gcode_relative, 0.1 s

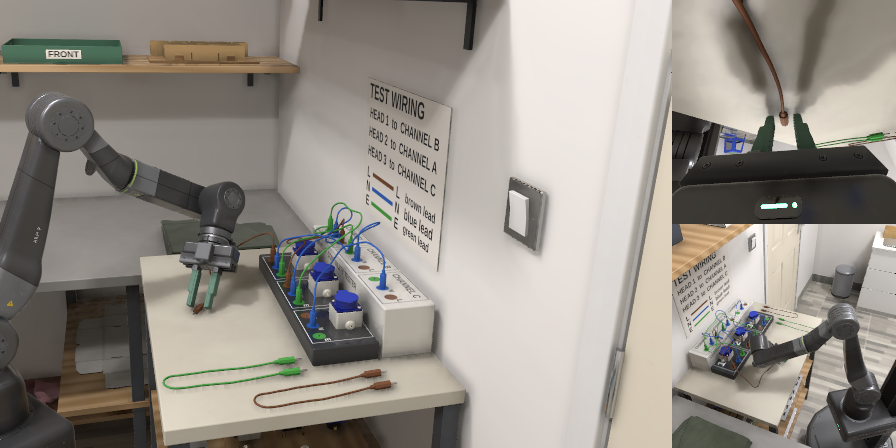R 404 -231 19, -55 -28 -79, 44 -90 1, 27. Base. Camera -481 -1269 636, 75 59 -31, 63 -78 4

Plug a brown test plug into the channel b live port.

G91 G1 X0.0 Y0.0 Z0.0 A0.0 B0.0 C0.0 S0.0
